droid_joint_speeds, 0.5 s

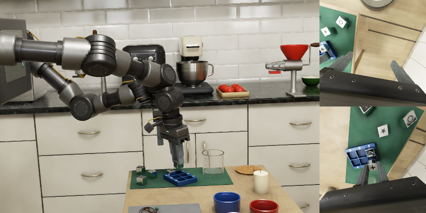R joints 86 -3 -124 43 -56 19 115, 674 -87 62, 10 6 -99, -49 87 0, 24. L joints 41 -13 -11 70 -5 -113 21, 619 84 95, 0 0 -100, 0 100 0, 110. Torso joints 785. Camera 598 -1442 496, 2 98 -18, 100 -2 -4

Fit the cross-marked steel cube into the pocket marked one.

[-0.07, -0.04, -0.03, -0.10, 0.03, 0.02, -0.03, 1.00, 0.00, 0.00, 0.00, 0.00, 0.00, 0.00, 0.00, 0.00, 0.000]
